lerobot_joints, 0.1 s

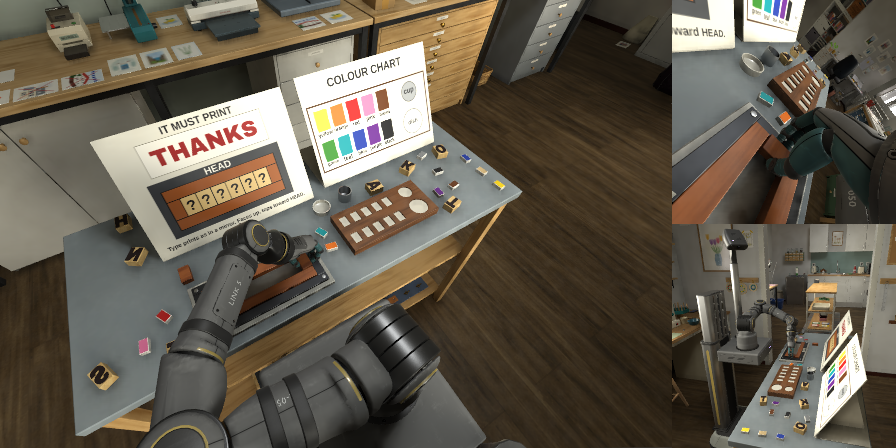R joints -96 79 -86 133 51 59 65, 356 3 32, 2 0 -100, 4 -100 0, 22, tips 12 21 104, 18 56 105, 3 56 104. Torso joints 522. Base. Camera 3 123 665, 52 -30 -80, -50 -86 0
{"j1.pos": -96.1, "j2.pos": 78.7, "j3.pos": -86.0, "j4.pos": 132.5, "j5.pos": 51.2, "j6.pos": 58.6, "j7.pos": 65.0, "grip.pos": 27, "thumb_x.pos": 12.3, "thumb_y.pos": 21.3, "thumb_z.pos": 104.5, "index_x.pos": 17.9, "index_y.pos": 56.0, "index_z.pos": 104.7, "middle_x.pos": 3.1, "middle_y.pos": 55.5, "middle_z.pos": 104.5, "t1.pos": 522.0, "forward.pos": 0.0, "left.pos": 0.0, "turn_left.pos": 0.0}

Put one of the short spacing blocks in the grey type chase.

{"j1.pos": -96.1, "j2.pos": 78.7, "j3.pos": -86.2, "j4.pos": 132.5, "j5.pos": 51.1, "j6.pos": 58.6, "j7.pos": 64.9, "grip.pos": 28, "thumb_x.pos": 12.3, "thumb_y.pos": 20.3, "thumb_z.pos": 104.5, "index_x.pos": 17.9, "index_y.pos": 56.9, "index_z.pos": 104.7, "middle_x.pos": 3.0, "middle_y.pos": 56.5, "middle_z.pos": 104.5, "t1.pos": 522.0, "forward.pos": 0.0, "left.pos": 0.1, "turn_left.pos": 0.0}
